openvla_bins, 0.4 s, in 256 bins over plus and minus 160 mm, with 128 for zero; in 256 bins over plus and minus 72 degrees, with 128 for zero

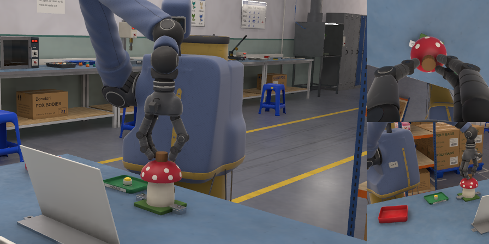R -59 88 1510, -3 98 17, -91 -10 40, 39, tips 0 -31 176, 15 30 177, -15 30 178. Camera 1309, 3 -98 -17

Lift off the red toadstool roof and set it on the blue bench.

127 128 127 125 205 142 65 128 128 128 128 128 128 128 128 128
